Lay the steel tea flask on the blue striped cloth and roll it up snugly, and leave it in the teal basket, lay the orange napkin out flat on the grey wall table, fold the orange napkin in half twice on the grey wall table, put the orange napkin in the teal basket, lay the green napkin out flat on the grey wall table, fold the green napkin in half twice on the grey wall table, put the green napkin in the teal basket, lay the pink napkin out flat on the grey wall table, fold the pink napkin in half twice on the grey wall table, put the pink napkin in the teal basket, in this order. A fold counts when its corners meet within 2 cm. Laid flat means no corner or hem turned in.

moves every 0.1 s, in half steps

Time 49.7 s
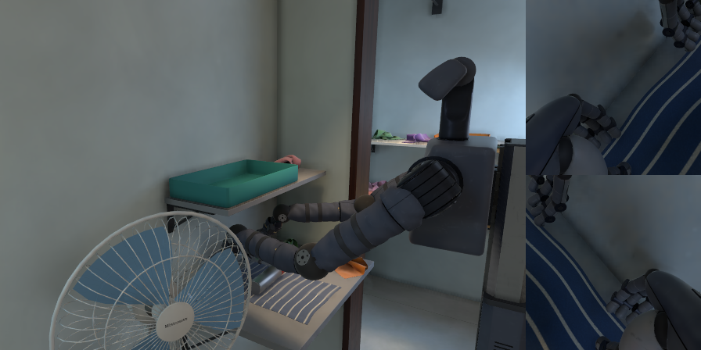C512 R491657596499600500403499526030t516526624i521571625m504571625r488570622l472573609e594600586 L466657558499600500563501422030t515474624i521430625m504429625r487429621l473427610e532603478

R501510498t500507499i500496500m500497500 L501510498t500502500i500501500
Rt500501500i500501500m500501500
Rt500496501i500500501m500500501
hold
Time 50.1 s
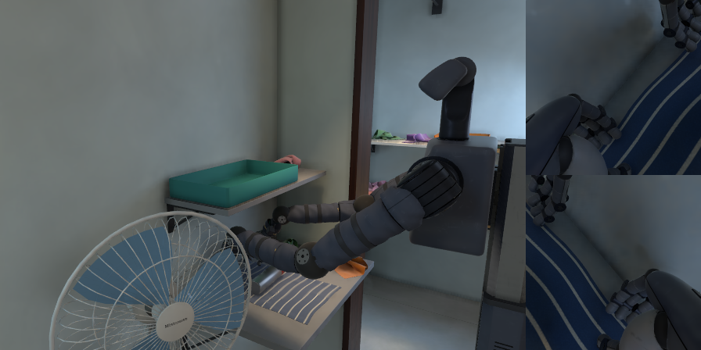C512 R491658595499600500403499526028t515527624i521570625m504571625r488570622l472572609e594600586 L466658558500600500563500422031t515476624i521431625m504430625r487429621l473427610e532603479

Rm500499500
L500502500
R500502500 L500504500
L502504501
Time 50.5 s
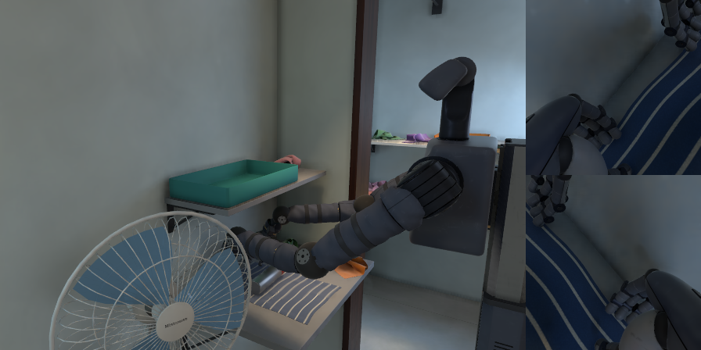C512 R491658595500600501403499526031t515524625i521570626m504570625r488570622l472572609e594600586 L466658558500600500563500422031t515476624i521431625m504430625r487429621l473427610e532603479

R500502500 L502504501
L500506500
R500502500 L500506500
L500504500
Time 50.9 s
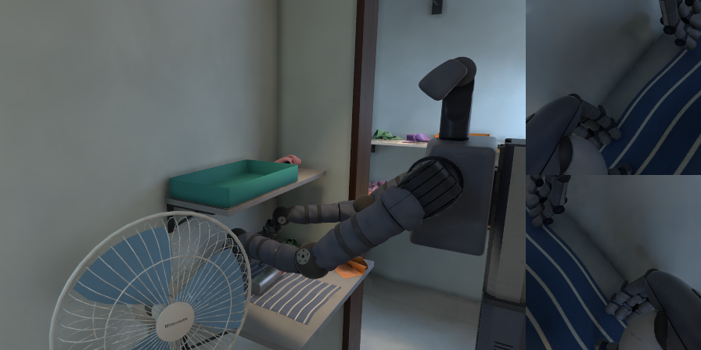C512 R491659595500600501403499526031t515524625i521570626m504570625r488570622l472572609e594600585 L466660558500600500563500423031t515476624i521431625m504430625r487429621l473427610e533603479

L500504500
R501500498 L500504500
Lt500498500i500501500r500506500l500506500
Lt500494499i500503499m500501500
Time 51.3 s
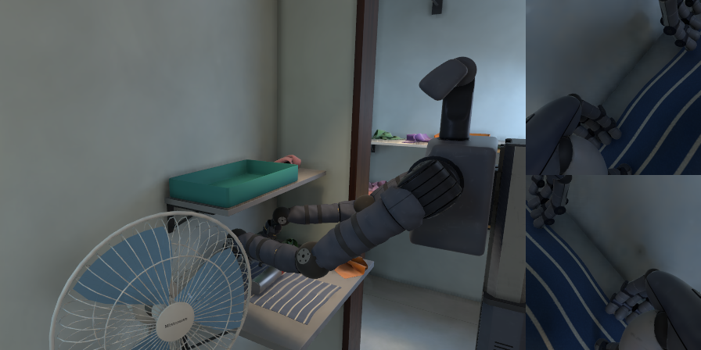C512 R491659595499600500403499526031t515524625i521570626m504570625r488570622l472572609e594600585 L466660558500600500563501422031t515476624i521431625m504430625r487430621l473428610e533603479

hold
Lm500501500r500502500l500502500
Lt500499500i500501500
R499502502 Lt500505501i500497501m500499501r500494500l500495500
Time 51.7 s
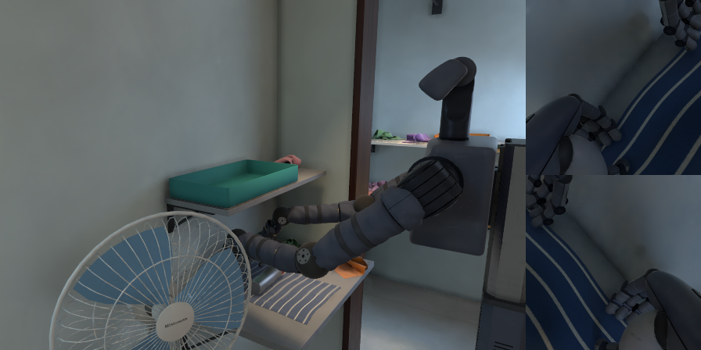C512 R491659595499600500403499526031t515524625i521570626m504570625r488570622l472572609e594600585 L466660558500600500563501422024t515471623i521434624m504431625r487435621l473433610e533603479

R499506502 L501506498r500494500
R500510500 L501508498t500504501i500497501
Li500497501
L501510498t500503501i500496501
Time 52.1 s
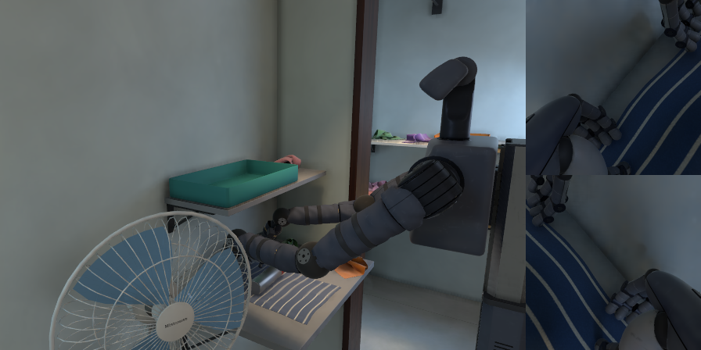C512 R491660595499600501403499526031t515524625i521570626m504570625r488570622l472572609e594600585 L466660558499600501563501422028t515474624i521432625m504431625r487429621l473428610e533603479

R500506500i501500499 Li501496501m499498501
Lt500504501
Li501496501
R500508500 Lt500505501i500496501m500498501
L501510498i500495501
Lt500506501
Lm500498501
Rt500499500
Lt500506500i501495500
hold
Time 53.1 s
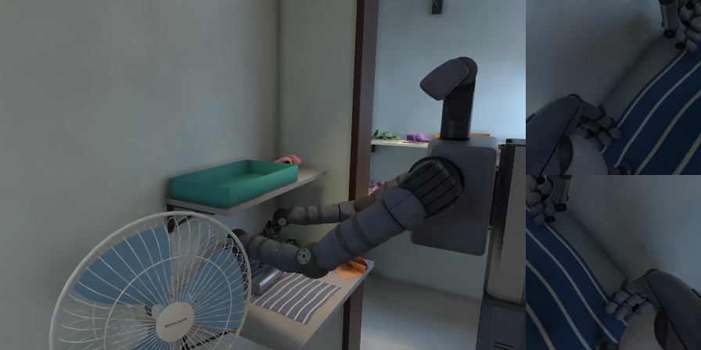C512 R491660595499600501403499526031t515524624i521570625m504570625r488570622l472572609e594600585 L466660558499600501563501422031t515476624i521430625m504431625r487429621l473428610e533603479

Rt500501500i500498500m500498500r500498500l500498500 Lt500502500i500499500m500499500r500504500l500503500
Rt500506499i499499500m500499500r500495500l500495500 L501510498t501494500i499505500m500501500r500507500l500506500
R503508499t501513497i499495499m500497499 L501510496t502486497i499509498m500503499
R504506500t502522494i499491498m500495498r500496500l501496500 L502510494t502476493i499513497m500506498
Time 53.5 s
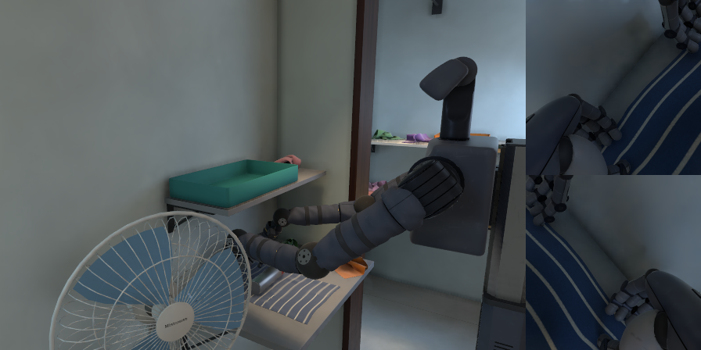C512 R491660595499600500403499526020t515532623i521566624m504567624r488566622l472568609e594601585 L466660558499600501563501422020t516468623i521434624m504433624r487436621l473433610e533603479

R506506500t503525491i500487497m500493498 L503510493t503473490i500515496m500508498l500502500
R506506502t502520492i500488496m500493498r500497500l500497500 L503508493t502482493r500501500
R504504500t501507498i500494499m500495500r500497500l500497500 L503506493t501494499i500506499r500503500l500503500
R504504500t498481508i500506503m500503503 L503506493t498518507i500493502m500495502
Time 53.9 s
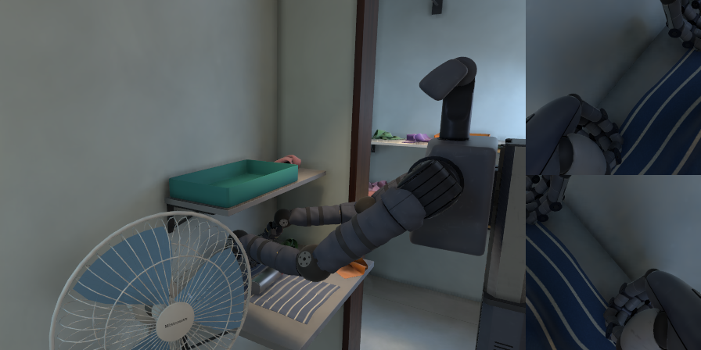C512 R492661595499600500403499526000t517549618i521559623m504560623r488562622l472564609e595602585 L467660557499600501563501422000t517452618i521442623m504439623r487438621l473436610e533604478

R506504500t499488506i500502502m500503502r500497500l500497500 Lt499510505i500498501m500498502r500504500l500504500
Rt498487505i500503502m500500502r500499500l500499500 L502508494t498513505i500498502m500500502r500501500l500501500
R504506501t500501500i500500501m500499500r500497500l500497500 L502508494t499503502m500502501r500502500l500502500
R506508500499500497500t501512496i500494498m500496499r500497500 L503510493i500501501m500503501
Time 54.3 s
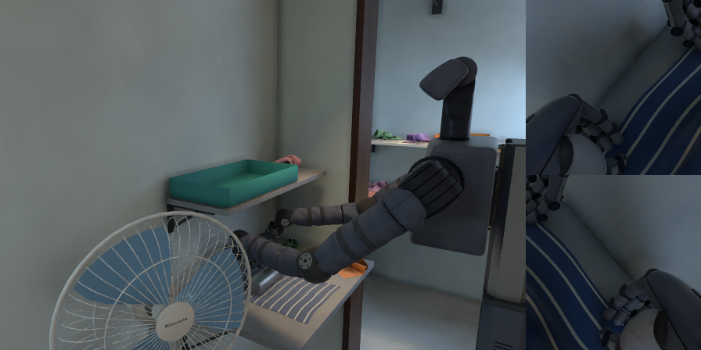C512 R493660595499600501403499525009t516537623i521561625m504561625r488560622l472562609e596602586 L468660556499600501563501422010t515464624i521439625m504439625r487441621l473439610e534605477

Rt502523491i499489496m500494498l500497500 L503512493t500499501i500504501m500504501r500503500l500503500
R506508500t503525488i499486494m500493497 L503512493i500505500m500504501
R506506502t502514493i499490496m500496498r500499500 L502514490t500493498i500505498m500502499r500504500l499504500
R506506502t499490506i500500502m500499502r500495500l500494500 L502514490t502480492i499511495m500506497r500505500l499505500
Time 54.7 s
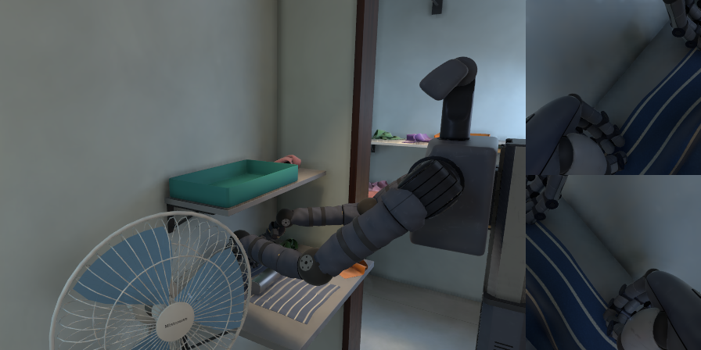C512 R494660594499600500403499525000t516551619i521558624m504556623r488557622l472559609e597603586 L468660556499600501563501422002t516460623i521443625m504442625r487445622l472442610e534606476

R506506502 L502512490t503471486i499516493m500508496
Rt500493505i500498501m500499502r500495500l500494500 Lt503476487
Rt500501502i500494500m500496501r500495500l501494500 Lt503481490
R503510503t500505500m500495500r500495500
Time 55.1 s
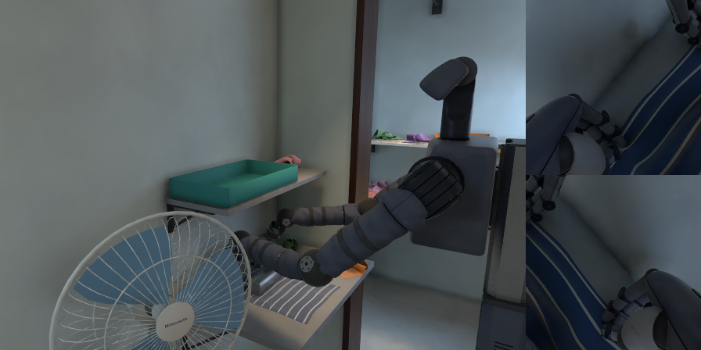C512 R494660594499600500403499525000t515543625i521557626m504554626r488551622l472551610e598604587 L469660555499600501563501422000t516449619i522445624m504446623r487448622l472445610e534606475

Ri500492499m500494499r500495500 L500512496
Ri500491498m500494499 Li497515494
Rt500504499i500496499m500496500
Rt502517494i499490496m500496498 Lm501505498
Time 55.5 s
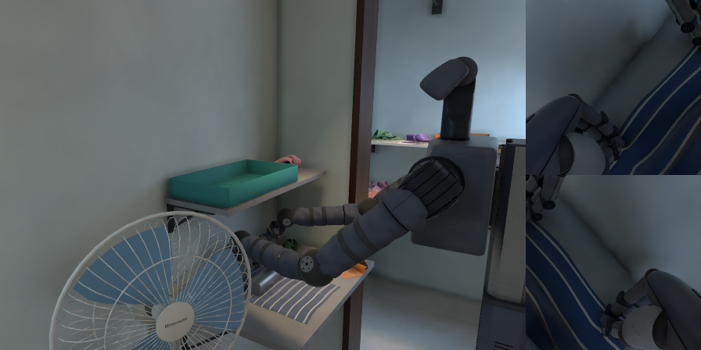C512 R494660594499600500403499525000t515545625i522554627m504550626r488547622l473549610e598604587 L469660555499600501563501422000t515449619i520444625m504446623r487448622l472445610e534606475

Rt503529488i498484493m500494496 Lt504483491m501505498l500501500
Rt504535482i497479490m501492494 Lr500501500
Ri496480491m501491495 Li500516493
Rt504529484 Lm500505498
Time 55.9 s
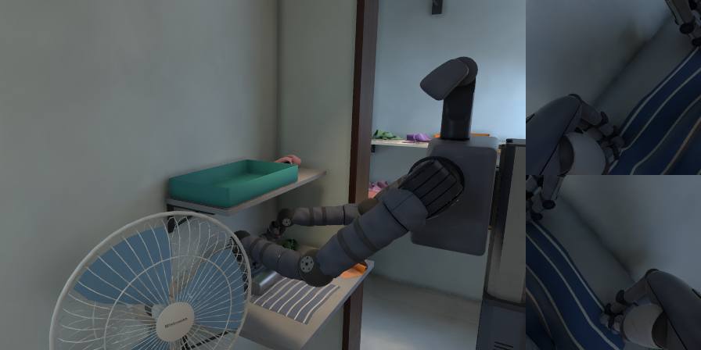C512 R495660594499600500403499525000t515552623i523554626m504550625r488547622l473549610e598604587 L469660555499600501563501422000t515449620i521444625m504447623r487449622l472446610e534606475

Lt504482490
hold
Li498516493
Lt500510505i499500501m500499502r500502500l500504500
Lt500508505i500503501m500501502r500504500l500505500
Lt501506504m500502501r500504500
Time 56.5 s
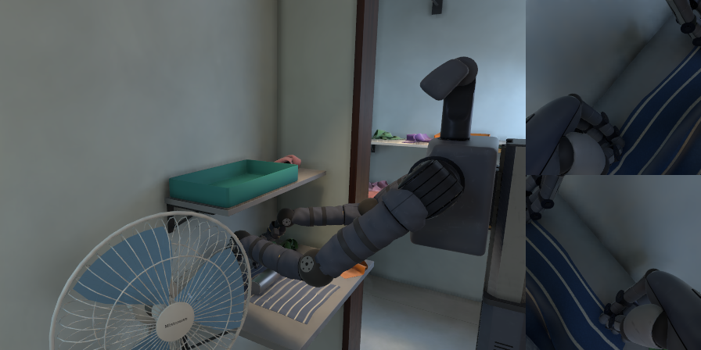C512 R495660594499600500403499525000t514552623i523553626m504550625r488547622l473549610e598604587 L469660555499600501563501422000t514453622i521444626m504448625r487450622l472449610e534606475

L497514497t501501502i500506499m500504500
Li500507499m500505500
Lt500499501i499507499
Lt501497499m500501499
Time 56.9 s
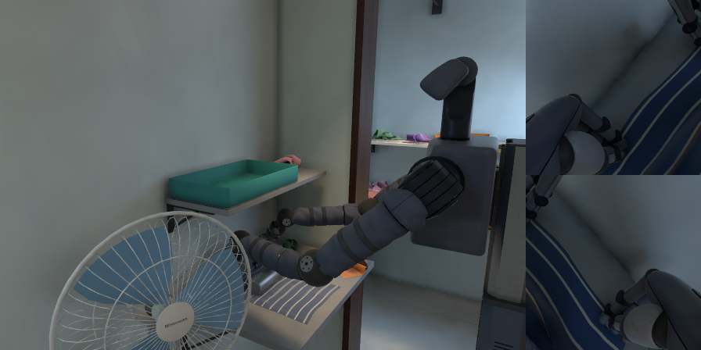C512 R494660594499600500403499525000t514552623i523553626m504550625r488547622l473549610e598604587 L468660555499600501563502422000t515455625i522447627m504452626r487453622l472451610e534606475

Lt502485494i498512495m501506497
Lt503472487i498518492m501509496
Lt505467483i497522490m501511495
Lt505468484
